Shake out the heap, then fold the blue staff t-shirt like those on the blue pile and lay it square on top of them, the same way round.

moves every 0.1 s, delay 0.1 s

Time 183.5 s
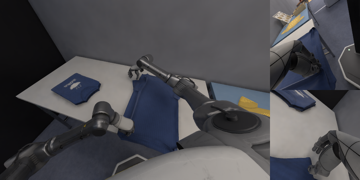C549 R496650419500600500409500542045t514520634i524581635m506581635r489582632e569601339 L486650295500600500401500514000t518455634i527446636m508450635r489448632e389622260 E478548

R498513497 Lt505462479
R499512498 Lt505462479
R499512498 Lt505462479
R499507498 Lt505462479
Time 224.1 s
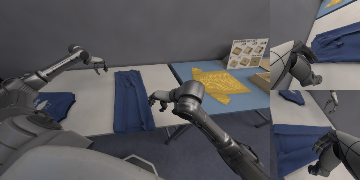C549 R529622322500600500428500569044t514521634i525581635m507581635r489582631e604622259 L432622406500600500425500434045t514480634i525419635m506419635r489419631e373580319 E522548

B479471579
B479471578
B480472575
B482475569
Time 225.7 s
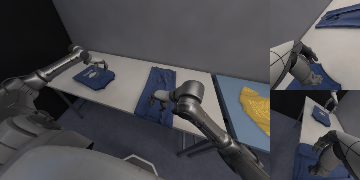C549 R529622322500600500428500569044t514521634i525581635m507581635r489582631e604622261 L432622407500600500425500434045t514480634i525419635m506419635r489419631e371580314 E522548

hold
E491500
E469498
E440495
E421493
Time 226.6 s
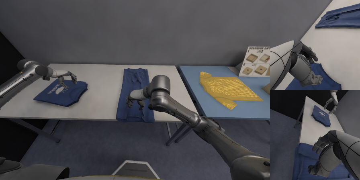C548 R496623327500600500409500541044t514521634i525581635m507581635r489582631e587622295 L376622374500600500451500413045t514480634i525419635m506419635r489419631e350581266 E502546

hold
hold
hold
hold
R507501499500502500500t500498500i500502500m500502500r500502500 L518500492500501500500t500501500i500498500m500498500r500498500
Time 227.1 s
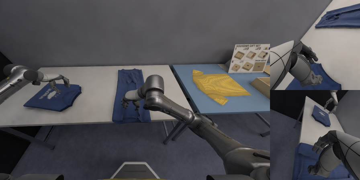C548 R492623327500600500407500537044t514521634i525581635m507581635r489582631e584622298 L370623369500600500455500411045t514480634i525419635m506419635r489419631e349581260 E500546

R513504499500504500500t499497500i500503500m500503500r500503500 L535501485500503500500t500503500i500497500m500497500r500497500
R517505499500505500500 L543501481500504500500
R517504499501505500500 L543501482500503500500
R516505500501505500500 L542503482500503500500
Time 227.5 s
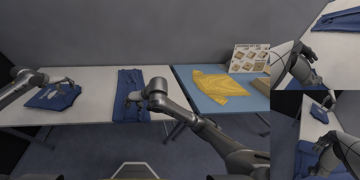C548 R496624327500600499409500541049t513518634i525584635m507584636r489584631e588623295 L382623364500600500452500412049t513482634i525417635m506416635r489416631e348582258 E500546

R515505500500505500500 L541503483500504500500
R515505499500505500500 L541502483500504499500
R516505499500505500500 L542502482500503499500
R516505499500505500500 L542502482500503500500
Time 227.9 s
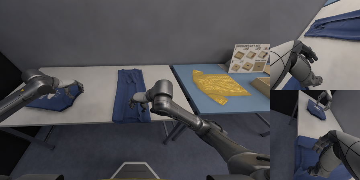C548 R502627327500600500412500548050t513518634i525584635m507584636r489584631e593625291 L399625357500600500448500415050t513482634i525416635m506416635r489416631e349585257 E500546

R516505500500505500500 L542502482500504500500
R516505500500505500500 L542503482499504499500
R516505500500505500500 L542503482499504499500
R515505499500505500500 L542502483500504500500
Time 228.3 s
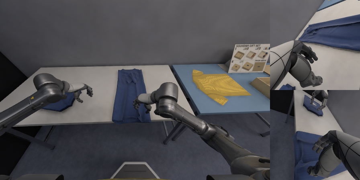C547 R510629328500600500417500555050t513518634i525584635m507584636r489584631e597626285 L418626349500600500443500418050t513482634i525416635m506416635r489416631e351591258 E500546

R515505499501505499500 L541503483500503500500
R513508499500504499500 L537507484500503500500
R511510499500503500500 L532511485500503500500e515524507
R510511499500503500500 L529514486500503499500
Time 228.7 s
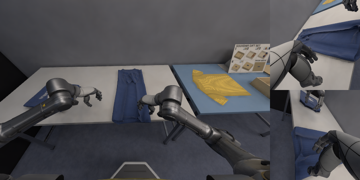C547 R515632328500600500420500560050t513518634i525584635m507584636r489584631e601627280 L434629342499600500439500420050t513482634i525416635m506416635r489416631e356598263 E500546

R509511499 L529515486
R509511499500502500500 L529515486500502500500
R509511499500503500500 L529515487500503500500
R509511499501503500500 L529514487500503500500
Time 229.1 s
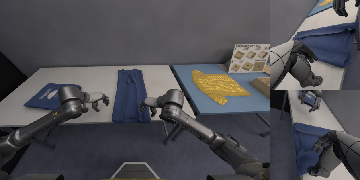C547 R519637328500600500422500563050t513518634i525584635m507584636r489584631e604629275 L446636337500600500437500422050t513482634i525416635m506416635r489416631e362608264 E500546

R509511499501502500500 L529514486500503500500
R509511498500502500500e503505486 L528515486
R509510499500502500500 L526514487500502500500
R506507499 L517508491
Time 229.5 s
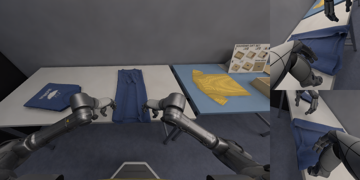C547 R522642328500600500425500566050t513518634i525584635m507584636r489584631e606631269 L457642331500600500434500425050t513482634i525416635m506416635r489416631e370617266 E500546

R502502499
hold
hold
hold
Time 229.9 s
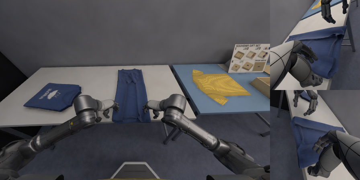C547 R523644328500600500425500566050t513518634i525584635m507584636r489584631e607631266 L460643330500600500434500425050t513482634i525416635m506416635r489416631e373620266 E500546

hold
R499499500 L500500499
hold
R500499500500501500500
hold
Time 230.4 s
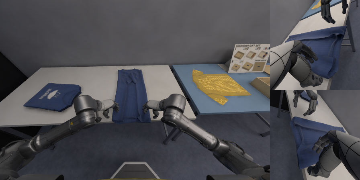C547 R523644328500600500425500566050t513518634i525584635m507584636r489584631e606631267 L460644330500600500434500425050t513482634i525416635m506416635r489416631e373620266 E500546

hold
R500507500500498500500t500502500i500499500m500498500r500498500 L500507499500502500500t500497500i500502500m500501500r500502500
R501515501500496500500t500501500i500500501m500499500r500497500 L499515499500504500500t500498500i500501500m500500501r500503500
R502519501500496500500t501509499i500496500m500497499r500497500 L499518499500504500500t501490499i500505500m500502500
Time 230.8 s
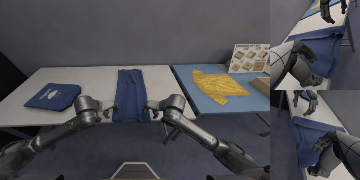C547 R523646328500600500424500565049t513518634i525584635m507583636r489584631e606631266 L460646330500600500432500426049t513481634i525417635m506416635r489417631e373620265 E500546

R501518501500496500500t500501500i500499500m500498500r500499500 L499518499500504500500t500499500i500501500m500501500
R501518500501496500500t500501500i500499500m500499500r500499500 L500518499500504500500t500498500i500501500m500502500
R501517501501496501500t500509499i500494499m500496500 L500517499500504500500t499503500m500502500
R501514500t500499500i500498500m500499500 L500513499
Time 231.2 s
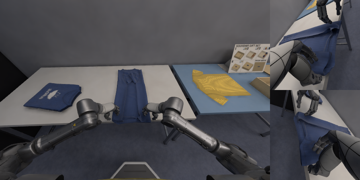C547 R523654329500600500421500561044t514521634i525582635m507581635r489581631e608632263 L460654330500600500428499431043t514478634i525419635m506418635r489419631e372621262 E500546

R501510499 L500510499
R500507499500500500500 L500508499
R500506499i500501500m500501500 L500507499
R500504499
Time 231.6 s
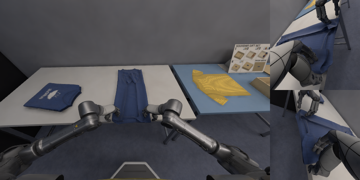C547 R523658329500600500420500559042t514521634i525580635m507580635r489581631e608632261 L459658330500600500427500432044t514479634i525419635m506419635r489419631e372622261 E500546

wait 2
Ri500501500 L500500499i500501500
hold
Rt500503500i500497500m500497500r500496500 Lt500497500i500503500m500503500r500504500
Rt501504500i500496500m500495500r500495500 Lt501496500i500505500m500505500r500505500
Ri500496500r500495500 Lt501496500i500505500m500505500r500505500
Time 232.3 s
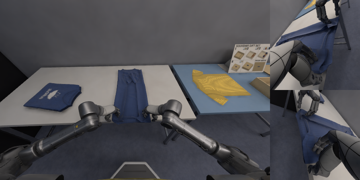C547 R523659329500600500420500560043t514521634i525580635m507580635r489580631e608632261 L460659330500600500427500432043t514479634i525420635m506420635r489419631e373622260 E500546

Rt501503500i500496500m500495500r500495500 Lt501496500i500505500m500505500r500505500
Rt500503500i500496500m500495500r500495500 Li500505500m500505500r500505500
Ri500496500m500495500r500495500 Lt500497500i500505500m500505500r500505500
Rt500503500i500496500m500495500r500495500 Lt500497500i500505500m500505500r500505500
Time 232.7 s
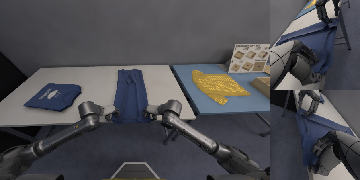C547 R523659329500600500420500560032t514525634i525575635m507573635r489573631e608632261 L460659330500600500427500432032t515474634i525425636m506426635r489426631e372622260 E500546

Rt500503500i500496500m500495500r500495500 Lt501497500i500506500m500505500r500505500
Rt500503500i500496500m500495500r500495500 L500501499t501496500i500506500m500505500r500506500
Rt501503500i500496500m500495500r500495500 Li500506500m500505500r500506500
Rt501503500i500496500m500495500r500495500 L500500499t501496501i500507500m500505500r500506500
